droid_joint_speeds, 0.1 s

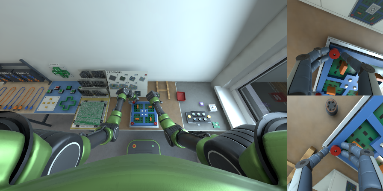R joints -21 10 73 -39 -69 -105, 540 -116 902, 0 0 -100, -71 70 0, 30, tips 0 -25 146, 12 23 147, -12 23 146. L joints -6 12 71 39 -72 100, 542 104 902, 0 0 -100, 23 -97 0, 31, tips 0 24 145, 12 -23 147, -12 -23 146. Torso joints 827. Base. Head 0 60. Camera 99 0 1815, 50 0 -87, 0 -100 0

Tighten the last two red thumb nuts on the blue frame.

[0.00, -0.02, 0.03, 0.00, -0.01, 0.00, 0.76, 0.000, 0.000, 0.000, 0.000, 0.000, 0.000, 0.000, 0.000, 0.000, 0.00, -0.02, 0.03, 0.00, 0.00, 0.01, 0.76, 0.000, 0.000, 0.000, 0.000, 0.000, 0.000, 0.000, 0.000, 0.000, 0.000, 0.000, 0.000, 0.00, 0.00, 0.00]
